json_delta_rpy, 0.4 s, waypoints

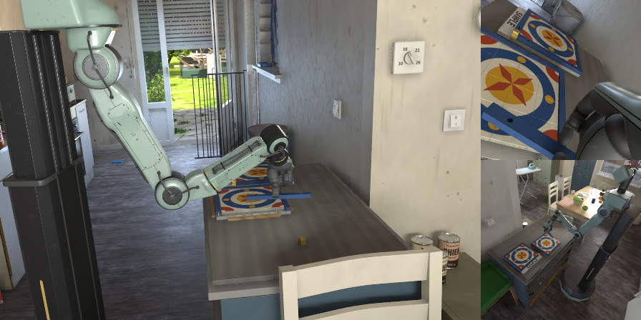R 552 235 84, 2 0 -100, 17 99 0, 5, tips 22 38 129, 24 70 131, 8 54 76, -14 52 68. Base. Camera 560 -1166 617, -9 96 -27, 100 8 -5

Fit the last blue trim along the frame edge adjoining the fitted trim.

{"arm": {"position": {"x": -76.2, "y": -10.3, "z": -22.4}, "rotation": {"roll": -0.4, "pitch": 0.9, "yaw": 18.0}, "grip": 0.00, "thumb": {"thumb_x": 0.7, "thumb_y": 7.0, "thumb_z": -3.2}, "index": {"index_x": 1.2, "index_y": -5.8, "index_z": -3.3}, "middle": {"middle_x": 0.0, "middle_y": 0.0, "middle_z": -0.1}, "ring": {"ring_x": 0.0, "ring_y": -0.8, "ring_z": 0.4}}, "base": {"forward": 0.1, "left": 0.0, "turn_left": 0.0}}
